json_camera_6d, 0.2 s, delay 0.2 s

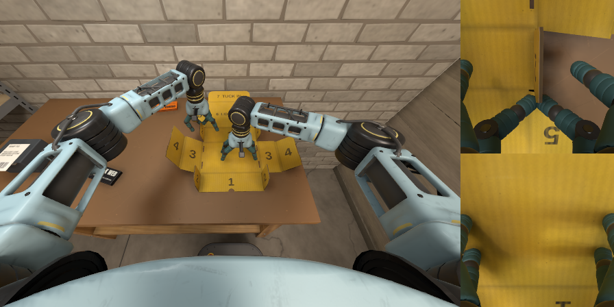R 35 3 629, 0 57 82, -100 2 -1, 112, tips 19 -66 131, 19 66 131, -19 66 131, -19 -66 131. L -122 -119 655, 0 56 83, -100 2 -1, 87, tips 19 37 131, 19 -66 131, -19 -7 130, -19 6 130. Base. Head 0 55. Camera 1402, 0 -57 -82
{"right": {"position": [0.035, 0.003, 0.629], "rotation": [0.025, 0.822, -0.569, -1.000, 0.021, -0.013], "gripper": 0.112, "thumb": [0.019, -0.066, 0.131], "index": [0.019, 0.066, 0.131], "middle": [-0.019, 0.066, 0.131], "ring": [-0.019, -0.066, 0.131]}, "left": {"position": [-0.122, -0.119, 0.655], "rotation": [0.020, 0.827, -0.562, -1.000, 0.016, -0.012], "gripper": 0.087, "thumb": [0.019, 0.037, 0.131], "index": [0.019, -0.066, 0.131], "middle": [-0.019, -0.007, 0.130], "ring": [-0.019, 0.006, 0.130]}, "base": [0.000, 0.000, 0.000], "head": [-0.002, 0.963]}

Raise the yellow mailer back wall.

{"right": {"position": [0.036, 0.010, 0.637], "rotation": [0.028, 0.818, -0.575, -1.000, 0.025, -0.013], "gripper": 0.101, "thumb": [0.019, -0.063, 0.133], "index": [0.019, 0.061, 0.134], "middle": [-0.019, 0.061, 0.133], "ring": [-0.019, -0.060, 0.133]}, "left": {"position": [-0.118, -0.100, 0.614], "rotation": [0.020, 0.821, -0.571, -1.000, 0.016, -0.012], "gripper": 0.086, "thumb": [0.019, 0.037, 0.131], "index": [0.019, -0.066, 0.131], "middle": [-0.019, 0.004, 0.125], "ring": [-0.019, -0.005, 0.124]}, "base": [0.000, 0.000, 0.000], "head": [-0.005, 0.962]}
